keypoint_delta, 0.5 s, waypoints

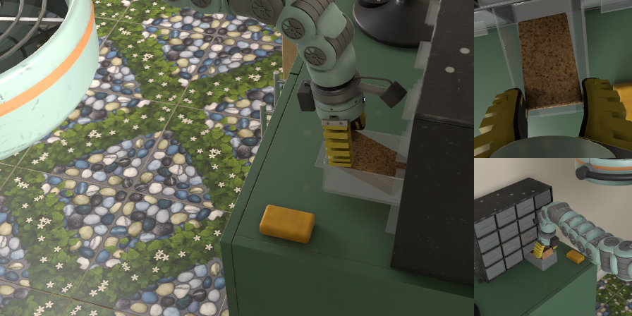R 121 785 770, 20 98 -6, -31 0 -95, 57. Camera 1672, -4 73 69, 100 6 0

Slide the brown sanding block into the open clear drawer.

R500500500509500529490501472
